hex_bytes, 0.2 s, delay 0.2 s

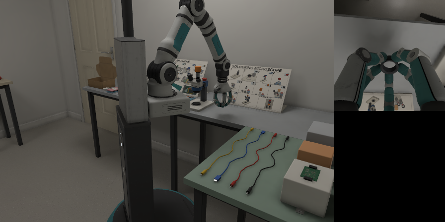R 337 495 1491, 6 99 8, -5 -8 100, 28, tips 0 -20 146, 19 -7 145, 14 18 146, -14 19 146, -21 -6 146. Base. Camera 1336, -1 34 94, 100 2 0

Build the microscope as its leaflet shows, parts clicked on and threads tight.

7967B090683F836801EA68007D38218387F38268238328317DD8358327C77E9826800800800
